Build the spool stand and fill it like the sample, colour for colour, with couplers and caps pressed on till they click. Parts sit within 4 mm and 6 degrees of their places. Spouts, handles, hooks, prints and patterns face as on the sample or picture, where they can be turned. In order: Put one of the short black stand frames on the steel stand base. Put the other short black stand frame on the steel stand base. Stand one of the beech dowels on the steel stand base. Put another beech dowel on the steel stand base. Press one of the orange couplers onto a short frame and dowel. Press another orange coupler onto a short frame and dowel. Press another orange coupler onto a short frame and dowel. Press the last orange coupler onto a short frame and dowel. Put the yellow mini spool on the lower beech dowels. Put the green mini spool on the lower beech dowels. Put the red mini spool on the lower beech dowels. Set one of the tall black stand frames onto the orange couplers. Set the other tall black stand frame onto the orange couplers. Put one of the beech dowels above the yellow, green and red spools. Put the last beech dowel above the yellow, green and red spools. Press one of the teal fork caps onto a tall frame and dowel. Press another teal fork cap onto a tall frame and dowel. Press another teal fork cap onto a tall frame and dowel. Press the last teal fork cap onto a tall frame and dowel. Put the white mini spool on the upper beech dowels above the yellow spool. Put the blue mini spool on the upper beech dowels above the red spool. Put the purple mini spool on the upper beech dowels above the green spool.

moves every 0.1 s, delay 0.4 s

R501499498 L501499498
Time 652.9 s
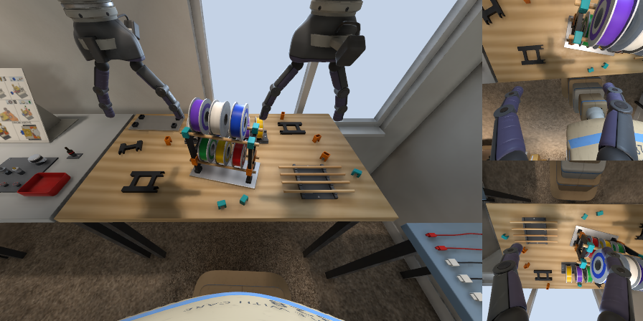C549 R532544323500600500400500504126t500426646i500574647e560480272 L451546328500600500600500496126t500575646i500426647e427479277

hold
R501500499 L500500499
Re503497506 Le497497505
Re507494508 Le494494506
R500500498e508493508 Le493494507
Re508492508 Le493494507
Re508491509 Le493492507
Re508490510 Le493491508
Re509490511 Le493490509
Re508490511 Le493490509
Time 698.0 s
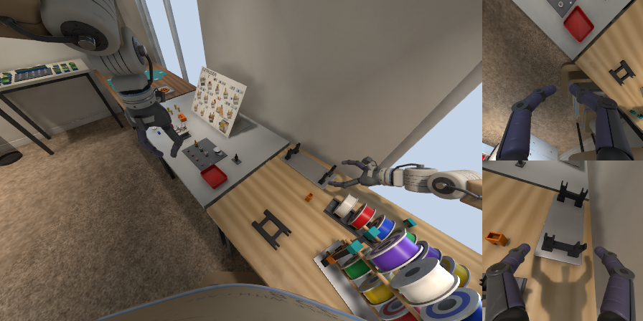C549 R604632355454566560562476575107t500438646i500562647e634557264 L451578331500600500600500496020t500519646i500482647e414493291

R478461484505464470500
R478463484503464471500
R477463483502462472500
R477462483501460473500
R478463483499460475500e475465523
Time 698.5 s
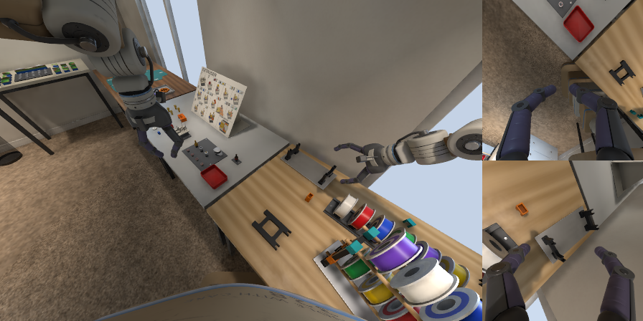C549 R594612349469583546484447584107t500438646i500562647e636540266 L451579331500600500600500496020t500519646i500482647e414494291

R477463482497459476500e470457521
R477464482496458477500e464448516
R478465483495459479500e461450512
R481469484494465483500e463458508
R484474487494472487500e467467505
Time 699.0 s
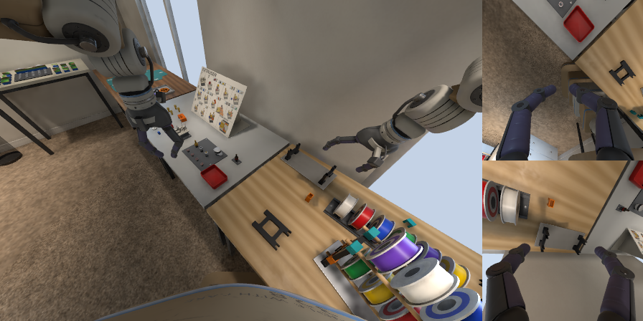C549 R584593339485594532414472542107t500438646i500562647e629523274 L451579331500600500600500496020t500519646i500482647e414493291

R489481490496483492500e477479502
R492487493498491497500e486487499
R496493495
hold
hold
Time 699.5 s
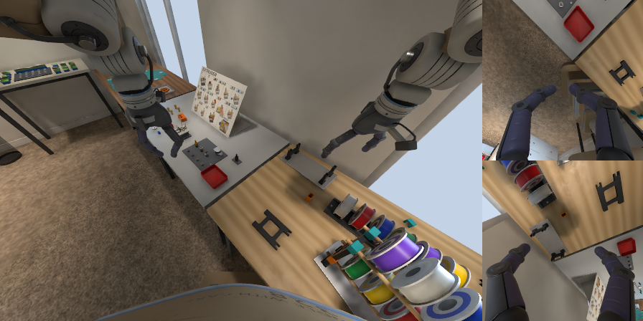C549 R575577331500598518402504480107t500438646i500562647e612500279 L451579331500600500600500496020t500519646i500482647e415493291

hold
R499499499500500499500
B500500499
B498497491
B495492477
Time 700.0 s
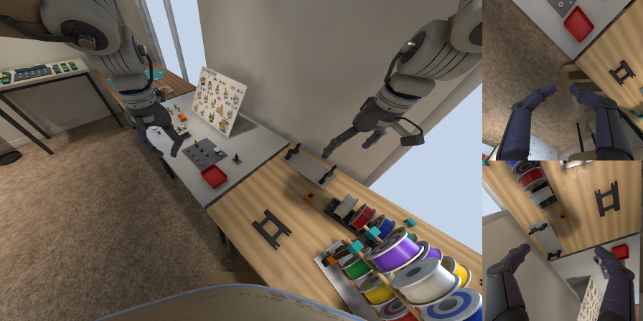C549 R573575330500599517403504475107t500438646i500562647e609496278 L451578331500600500600500496020t500519646i500482647e414493291

B491487463
B488482450
B486479440
B484477432
B484477432
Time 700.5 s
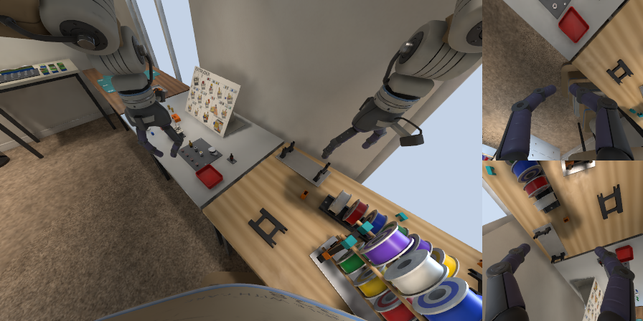C549 R573575330501599517403506475107t500438646i500562647e608496280 L452579331500600500600500496020t500519646i500482647e414493289

R499498499 B484477433
B485479439
B488482449
B491487463
B495493479
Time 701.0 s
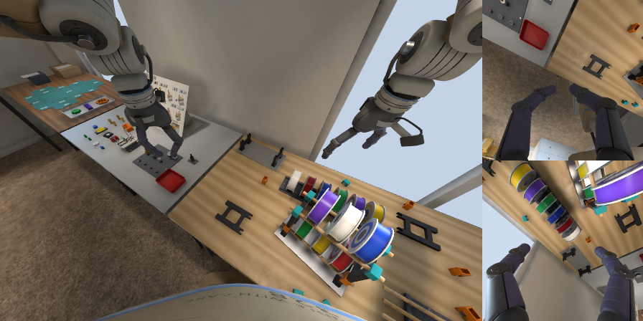C549 R573575330501599517403505475107t500438646i500562647e606496281 L451578331500600500600500496020t500519646i500482647e411493289

B498496490
B499495488
B499489474
B498483459
B496478447
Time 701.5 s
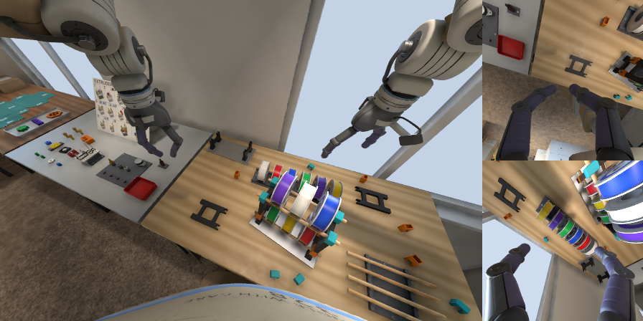C548 R573575330501598517403505475107t500438646i500562647e607496279 L451578331500600500600500496020t500519646i500482647e413493291

B495474437
B495473433
B495472432
B495473434
B495477442
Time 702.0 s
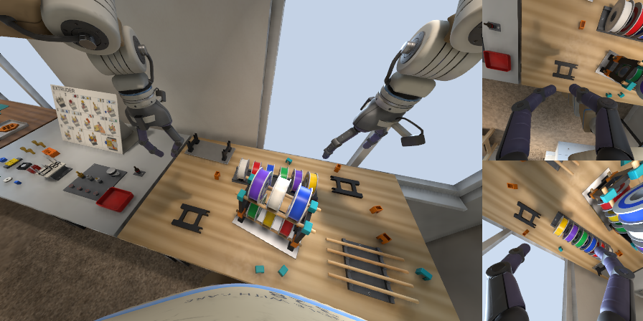C549 R574575330501599517403505475107t500438646i500562647e606496280 L452578331500600500600500496020t500519646i500482647e412493289

B496481452
R497498498500500500500 B498486465
B499492482
B500496491
B502494486
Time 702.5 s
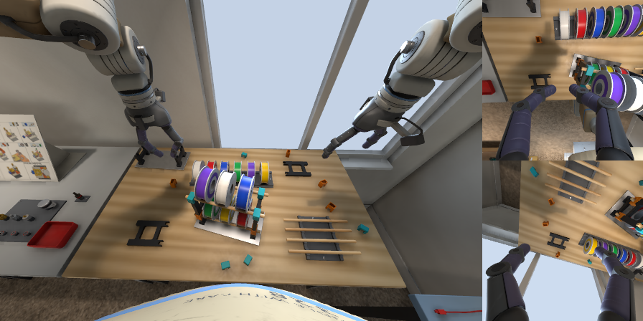C549 R573575330501599517403505475107t500438646i500562647e606496280 L451578331500600500600500496020t500519646i500482647e411493289

B504488470
B505482456
B506477444
B507473435
B507472432
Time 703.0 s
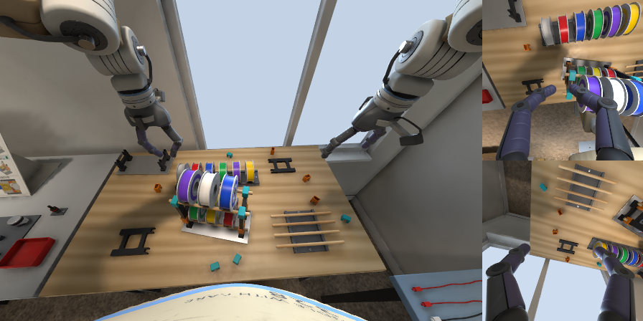C549 R573574330501599517403505475107t500438646i500562647e608496279 L451579331500600500600500496020t500519646i500482647e414493290

B507472432
B507475437
B506478445
B505482457
B503488471
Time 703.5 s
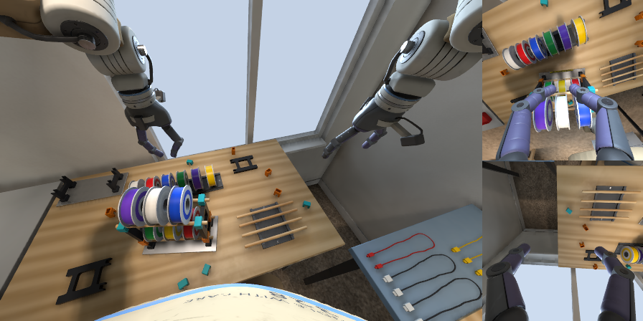C549 R573575330501599517403505475107t500438646i500562647e605496280 L451578331500600500600500496020t500519646i500482647e411493288

B501495488
hold
hold
hold
hold
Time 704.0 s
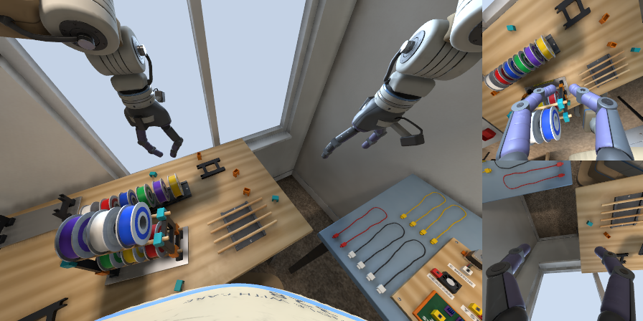C549 R573575330500599517403505475107t500438646i500562647e607496278 L451578331500600500600500496020t500519646i500482647e412493290

hold
hold
hold
Rt500504500i500496500 L503504498500498500500
Rt500512500i500488500 L509511497500494499500
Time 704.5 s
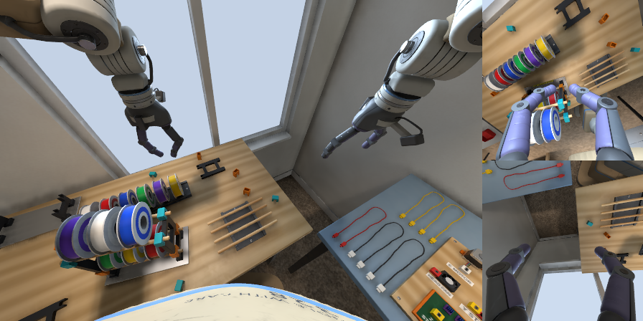C549 R573575330501599517403505475107t500438646i500562647e608496278 L451578331500600500600500496020t500519646i500482647e414493291

Ri500488500 L516519497500484498500
Rt500508500i500488500 L522527496499473497500
Rt500504500i500488500 L527534494498465496500
Rt500504500i500488500 L531538493498460495500
Rt500505500i500488500 L532540494498459495500
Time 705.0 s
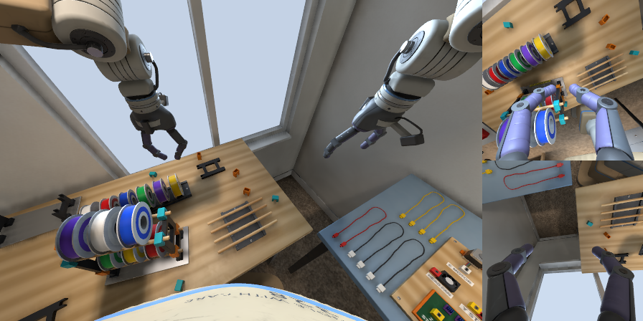C549 R573575330501599517403505475091t500446646i500554647e608496278 L454582331501600500600499504020t500519646i500482647e415495292

Rt500508500i500495500 L532540494497459495500
Rt500508500i500496500 L532540494495459495500
Rt500509500 L532541494494458495500
Rt500507499i500484497 L531541494494459496500
Rt500504500i500499500 L529541494494459496500e518538507
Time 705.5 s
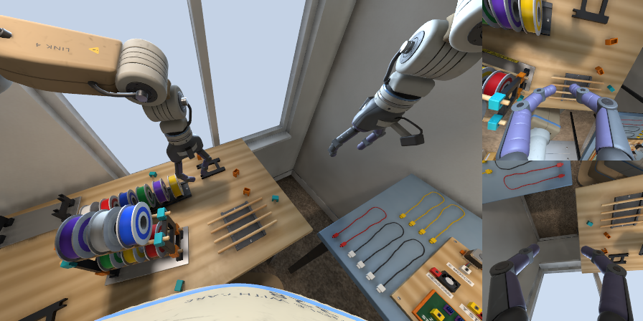C549 R573575330501599517403505475065t500455646i500537647e608496278 L470603328509600498574495567020t500519646i500482647e419510303

Rt500501500 L527541494493458496500
L523539496493461496500
L518537496493466496500
L511531497494474497500
L505522499497484498500
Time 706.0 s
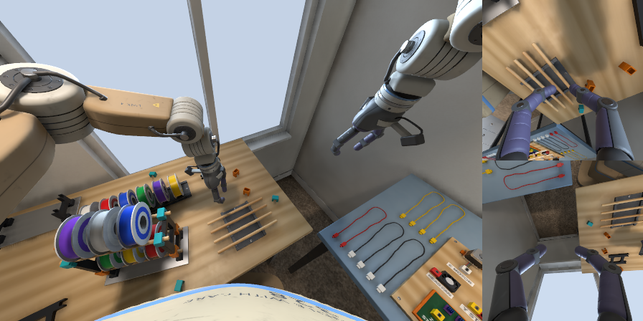C549 R573575330501599517403505475047t500466646i500529646e608496278 L488626325518598497504502600020t500519646i500482647e429531309

L502515499499493499500
L500507499
hold
hold
hold
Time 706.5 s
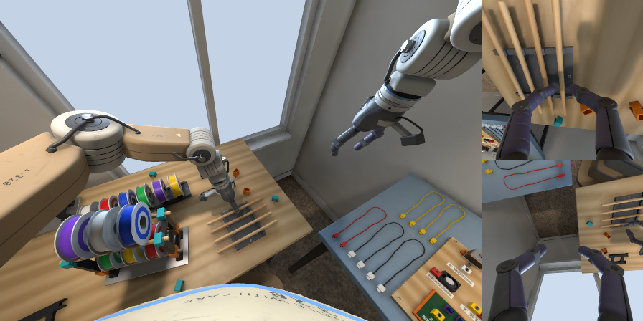C549 R573575330501599517403505475052t500466646i500534647e608496278 L496643324524597496457514589020t500519646i500482647e434550309

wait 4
L499501497
L500504495501499499500
L500507496
L500509497
L500509497
L500506498
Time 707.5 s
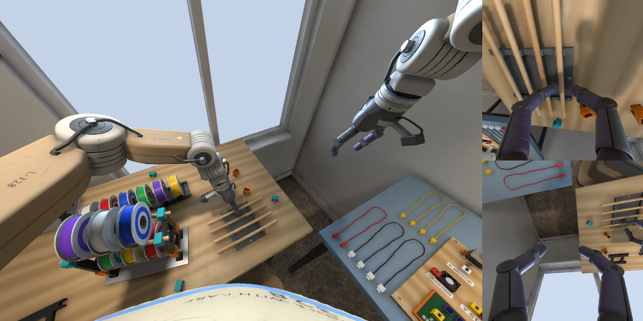C549 R573575330501599517403505475052t500466646i500534647e608496278 L496645324524597497457514589020t500519646i500482647e434551308

L499503499
hold
hold
L499499499
hold
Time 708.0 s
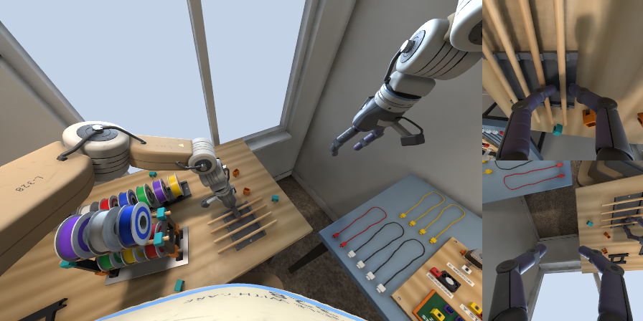C549 R573575330501599517403505475052t500466646i500534647e608496278 L497650323525597497456514589020t500519646i500482647e434555308

hold
Lt500495500i500505500
hold
L500498499t500495500i500505500
Lt500495500i500506500
Lt500495500i500506500
Lt500499500i500506500
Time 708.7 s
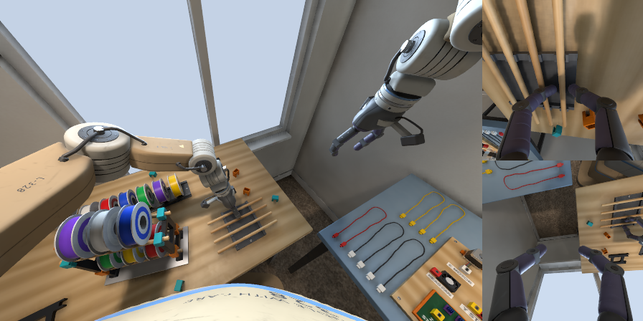C549 R573575330501599517403505475052t500466646i500534647e608496278 L496650323525597498456514589016t500516646i500484647e434555308

Lt500497498i500505497
Lt500493496i500509495
Lt500492496i500510495
hold
L499498498t500493498
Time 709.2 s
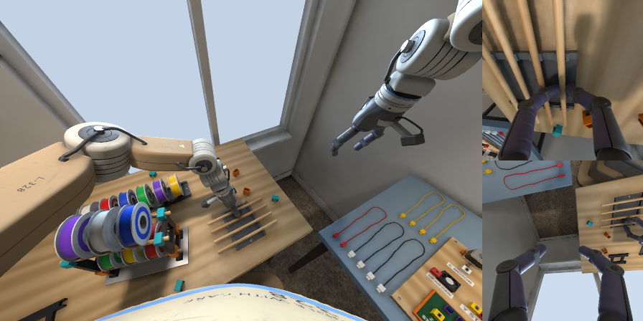C549 R573575330501599517403505475052t500466646i500534647e608496278 L497650323525597498456514589007t500512647i500489648e434555308

L499492498
L498485499
L493476502500499501500
L486469506499496501500
L472468512498489502500
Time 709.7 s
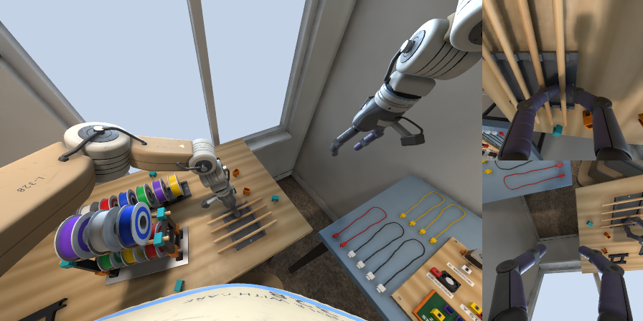C549 R573575330501599517403505475052t500466646i500534647e608496278 L497649322525597498456514589005t500511646i500489646e434554308

L458469517498483504500e472476500
L450473519498479504500
L446478519498476504500
L444480515499475504500
L442480512500475504500
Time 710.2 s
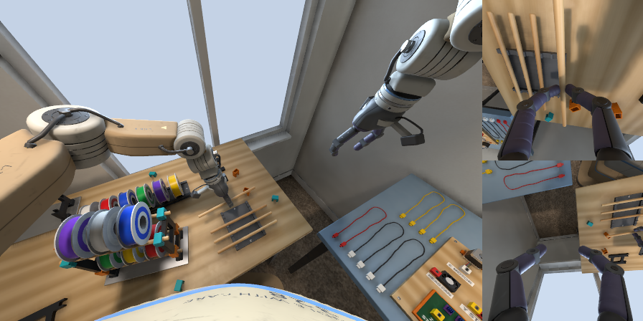C549 R573575330501599517403505475052t500466646i500534647e608496278 L487636327523597499445514583005t500511646i500489646e427547309

L441482507500474503500
L440483503500473503500
L441486499500473502500e464491479
L441489496501473502500e465492477
L439492494501471502500
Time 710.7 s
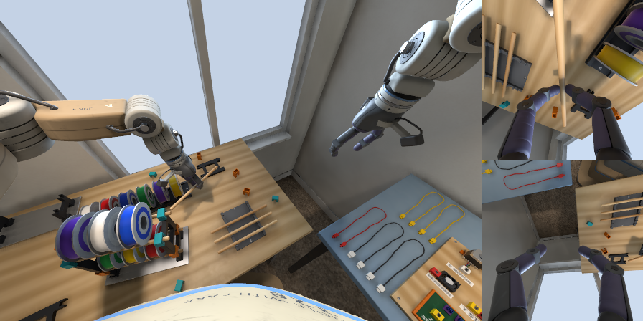C549 R573575330501599517403505475052t500466646i500534647e609496278 L457624336515599506413510549005t500511646i500489646e407538305

L440495493501471501500
L439498491501471501500
L440499491502472502500
L441500491502472501500
L441500492502472501500
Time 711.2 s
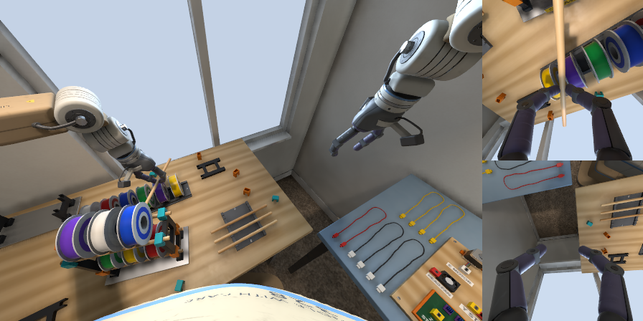C549 R573575330501599517403505475052t500466646i500534647e609496278 L424619336507599514400507497005t500511646i500489646e385535292

L440500491503471501500
L442500491504472501500
L440499491505472501500
L441499492505472501500
L441499492505472500500
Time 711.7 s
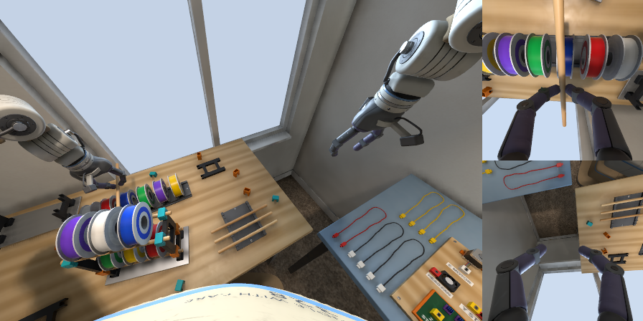C549 R573575330501599517403505475052t500466646i500534647e609496278 L387619332496598518419508442005t500511646i500489646e368537272

L441499491506472500500
L442500491507472501500
L442501491508471501500
L444503491510471501500
L443505491511471501500
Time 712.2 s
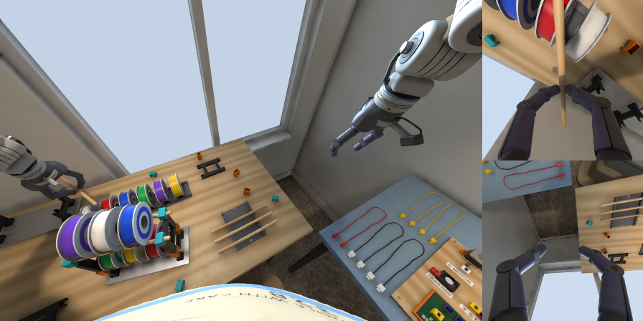C549 R573575330501599517403505475052t500466646i500534647e609496278 L353620328486596522460515409005t500511646i500489646e363539260

L444508491512471501500e500503501
L449511492513472501500
L460515494511478502500
L471519495508485502500
L484517497505493501500
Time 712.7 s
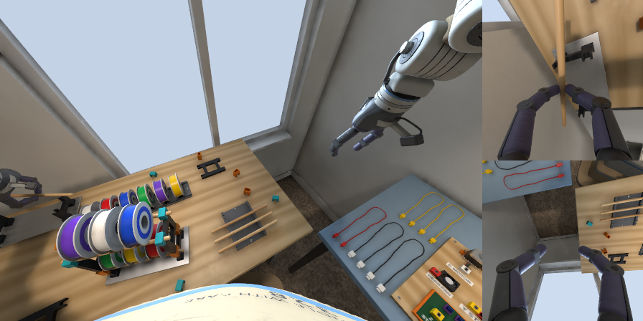C549 R573575330501599517403505475052t500466646i500534647e609496278 L323623324473593527509530405005t500511646i500489646e362541257

L494513499502497500500
L500507500
hold
hold
hold
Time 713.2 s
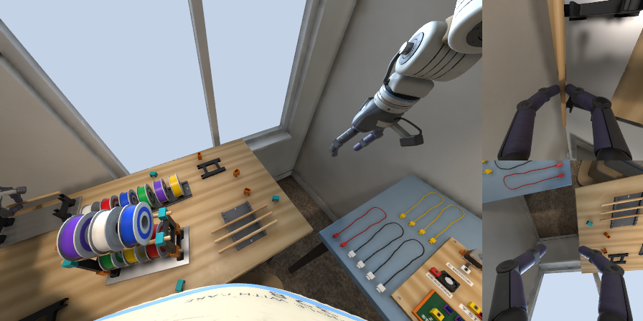C549 R574575330501599517403505475052t500466646i500534647e609496278 L305632321463588530536543417005t500511646i500489646e364546261

hold
hold
L503498499
L504497500
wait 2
L502503500
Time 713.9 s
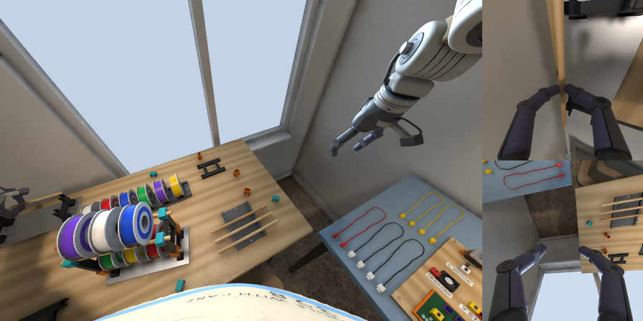C549 R574575330501599517403505475052t500466646i500534647e609496278 L306634321463588530536543417005t500511646i500489646e365547262

L504509501501500501500
L504510500
L502507499
L501504499
L501502499
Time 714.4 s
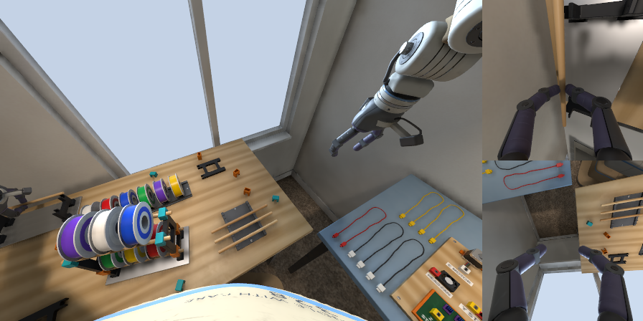C549 R574575330501599517403505475052t500466646i500534647e609496278 L306636322463588530536544418005t500511646i500489646e365548263

hold
Lt500492497i500509497
hold
hold
Lt500494497i500508497
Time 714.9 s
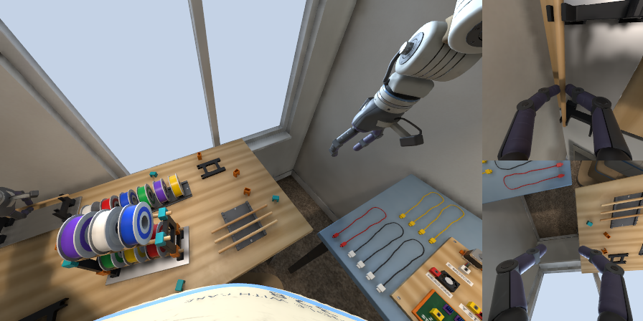C549 R574575330501599517403505475052t500466646i500534647e609496278 L307639322463588531536544418005t500511646i500489646e366550264

L502498499t500498499i500503499
Lt500501500i500499500
L502496498t500503500i500497500
L502491498t500505500i500495500
L504485498499501500500t500507500i500494500
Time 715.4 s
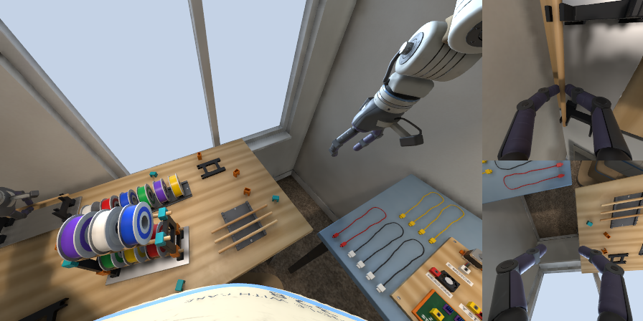C549 R574575330501599517403505475052t500466646i500534647e609496278 L307639322463588531536544418006t500511646i500489647e366550264

L512477498498503500500t500505500
L523472500496507500500t500502500i500498500
L538475502491515501500
L552481504487523501500
L559486506486527501500
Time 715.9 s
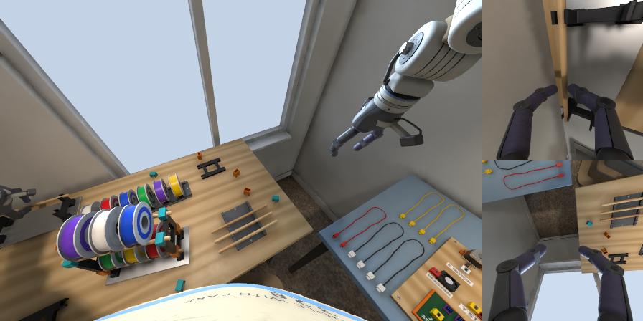C549 R574575330501599517403505475052t500466646i500534647e609496278 L309633322463588530534543416020t500519646i500482647e364546260

L561489506486528500500
Re497500501 L560492506487527499500e505493516
L561493506488527499500
L563493506489527499500
L564494505490527498500
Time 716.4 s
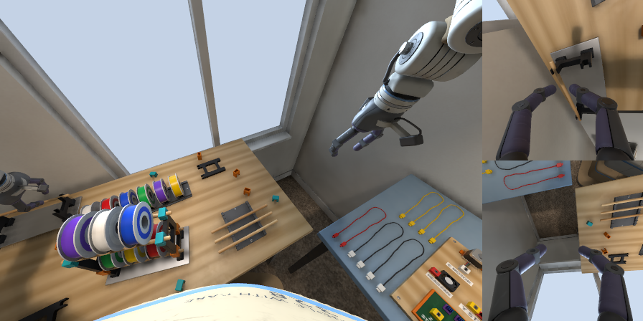C549 R574575330501599517403505475052t500466646i500534647e609496278 L336624325473593524495524403020t500519646i500482647e362541257

L563494505491527498500
L563495505491526497500e514494530
L563495506491526497500e518486533
L564495505492527497500e521483534
L562496505493527496500e524488533
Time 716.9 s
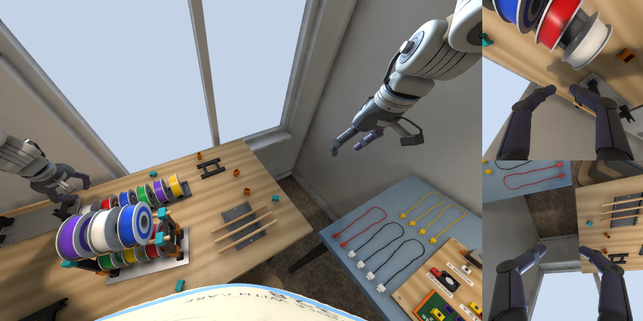C549 R573575330501599517403505475052t500466646i500534647e609496278 L366621327483597518452508412020t500519646i500482647e365539265

L564497505494527496500e528489534
L563499505495527495500e530489532
L561500504495526495500
L561501504496526495500
L561503503497526494500
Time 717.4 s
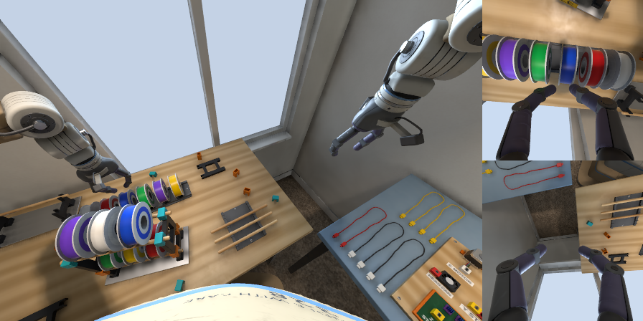C549 R573575330501599517403505475052t500466646i500534647e609496278 L400620331495599509415500447020t500519646i500482647e375532281

L560504502498526493500
L561504501499526493500
L562506499501527493500e536505519
L561507496503527492500e534505515
L558508491504526492500
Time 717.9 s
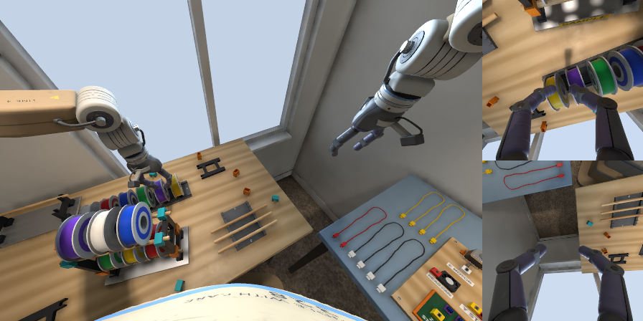C549 R573575330501599517403505475052t500466646i500534647e608496278 L434621333506600501400506494020t500519646i500482647e392530297

L558511487506526491500
L555513483508526490500
L553515479510527489500
L549518476513527489500
L544521474514525489500
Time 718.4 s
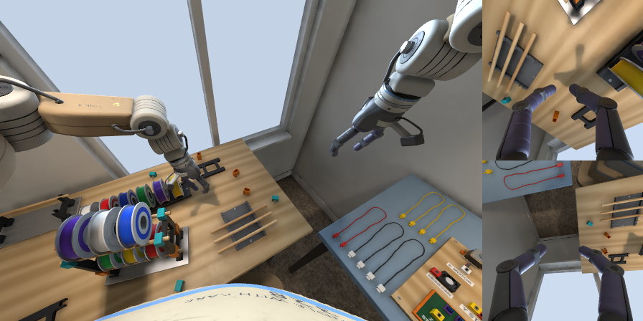C549 R573575330501599517403505475052t500466646i500534647e608496278 L471627330521598498415519549020t500519646i500482647e413535307

L533523478512519492500
L522523484509512494500
L513520490505506496500
L504515495502502498500
L500508498
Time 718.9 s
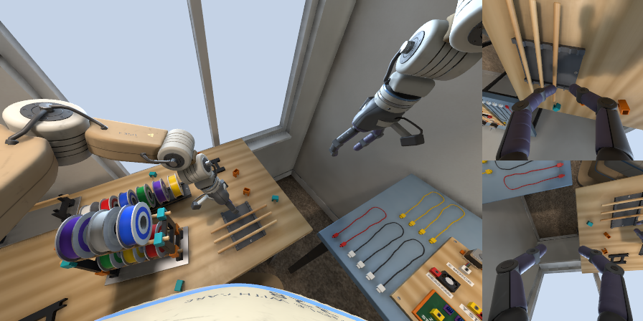C549 R573575330501599517403505475052t500466646i500534647e608496278 L497638318538592504450517585020t500519646i500482647e422547309

L500502498501500500500
L499499499
hold
hold
hold
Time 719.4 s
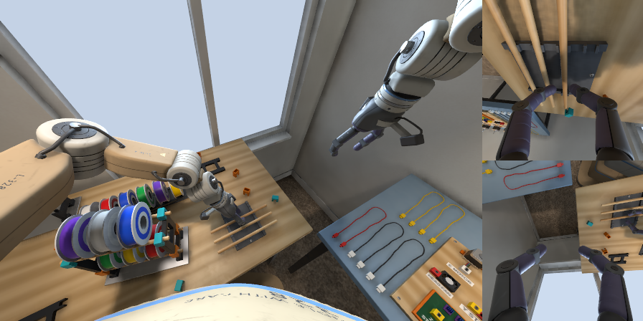C549 R573575330501599517403505475052t500466646i500534647e608496278 L501645315542591506456514589020t500519646i500482647e424553308

L498499499
L497499498
hold
L498499499
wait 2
L499501499
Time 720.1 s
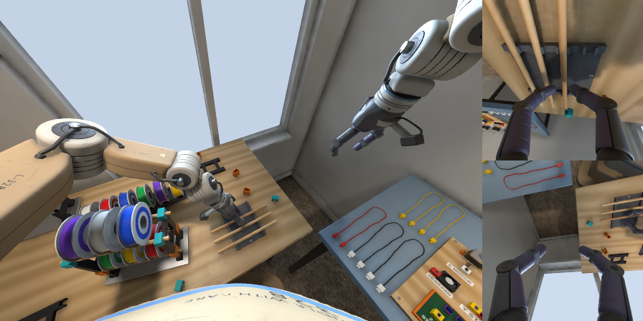C549 R573575330501599517403505475052t500466646i500534647e608496278 L501645315542591507456514589020t500519646i500482647e424553308

L499504499
L499507499
L499508499500500499500
L500508500
L500506499
L499503499
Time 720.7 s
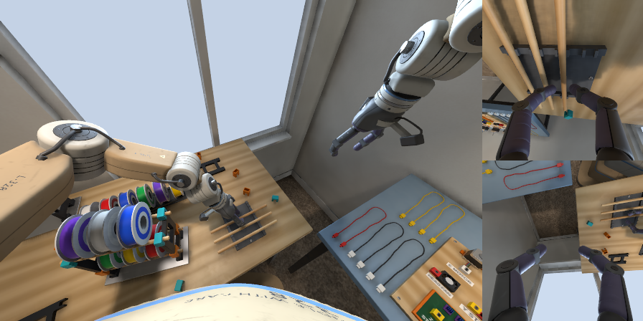C549 R573575330501599517403505475052t500466646i500534647e608496278 L501647315542591507456514589020t500519646i500482647e424554308

L499501499
hold
hold
hold
L500498500500499500500t500494500i500506500
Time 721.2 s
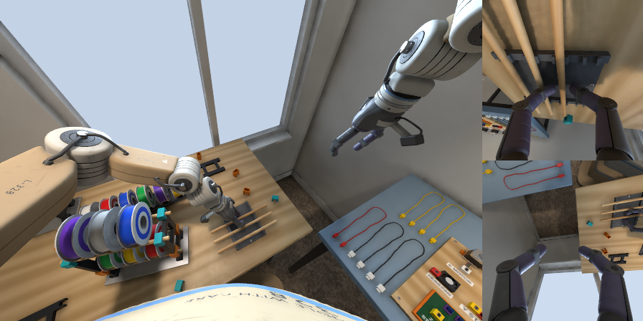C549 R573575330501599517403505475052t500466646i500534647e608496278 L500651315542590506456514589020t500519646i500482647e424557307

hold
Lt500494500i500506500
Lt500494499i500507499
Lt500494500i500502499
Lt500498499i500504498
Lt500496497i500509496
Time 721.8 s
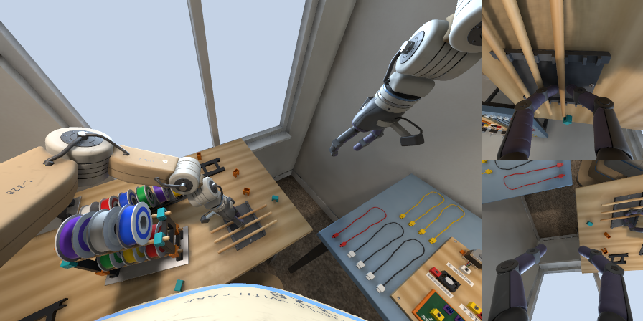C549 R573575330501599517403505475052t500466646i500534647e608496278 L501651315542590507455514588010t500513646i500487647e424557307

Lt500494497i500513495
L499498499
L499492499i500511496
L499486500
L495478502500499501500t500493497i500510496
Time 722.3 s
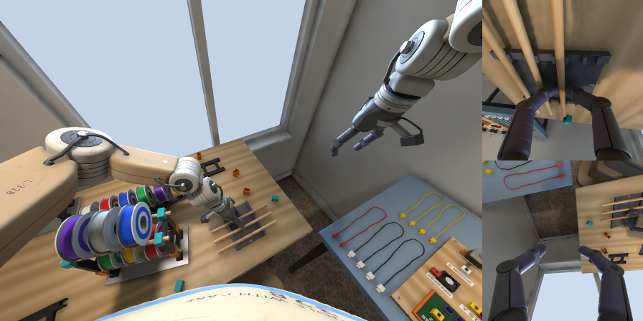C549 R573575330501599517403505475052t500466646i500534647e608496278 L501651315542590507455514588006t500511646i500488647e424557307

L490471505499498501500
L478467514496493502500e485473502
L465469522493487504500e481472500
L457473526491482505500e478474497
L453476527491480505500
